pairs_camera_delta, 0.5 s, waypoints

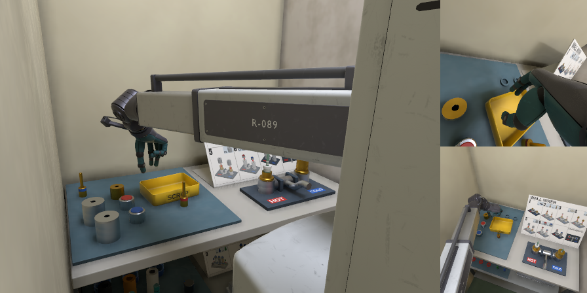R -221 58 947, -3 96 28, 30 -25 92, 47, tips 15 16 122, 24 78 123, 7 78 123, -9 31 77, -18 32 67. Base. Camera 433, 2 -96 -28

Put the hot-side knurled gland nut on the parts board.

position x=+179 y=-32 z=+29 rotation rx=-0.3 ry=+32.7 rz=+8.9 grip=+1 thumb thumb_x=+0 thumb_y=+0 thumb_z=+0 index index_x=+0 index_y=+0 index_z=+0 middle middle_x=+0 middle_y=+0 middle_z=+0 ring ring_x=+0 ring_y=+0 ring_z=+1 little little_x=+0 little_y=+1 little_z=+4
